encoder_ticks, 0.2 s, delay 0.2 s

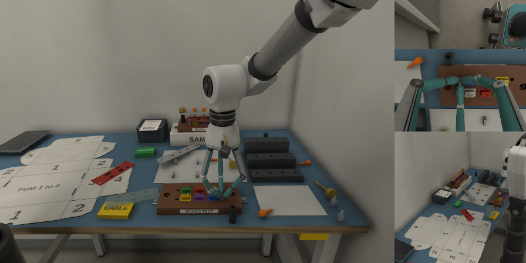R joints 31 93 -72 114 -108 51 144, 260 -437 43, 0 0 -100, 44 90 0, 9, tips 0 -12 199, 9 5 198, -9 6 199. Torso joints 527. Base. Camera -218 -435 435, 91 11 -41, 10 -99 -4
2397,3103,1223,3340,824,2630,3681,9,0,-12,199,9,5,198,-9,6,199,527,0,0,2048

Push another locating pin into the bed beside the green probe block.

2405,3124,1237,3363,841,2648,3677,20,0,-16,200,14,8,200,-14,8,200,527,0,0,2048
